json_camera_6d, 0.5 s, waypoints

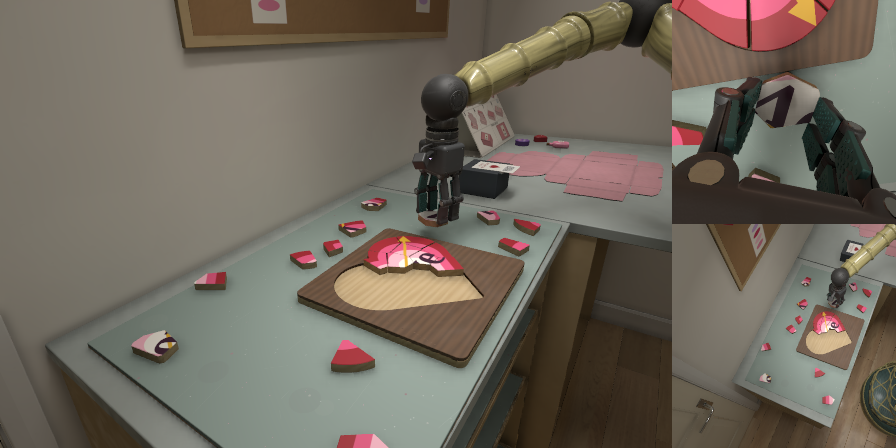R 217 -32 886, 5 90 43, -47 -36 81, 55. Camera 417, -4 -92 -40
{"arm": {"position": [0.217, -0.032, 0.886], "rotation": [-0.882, 0.242, -0.404, -0.468, -0.363, 0.806], "gripper": 0.055}}

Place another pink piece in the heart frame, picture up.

{"arm": {"position": [0.190, -0.005, 0.825], "rotation": [-0.136, 0.457, -0.879, -0.989, -0.016, 0.144], "gripper": 0.045}}
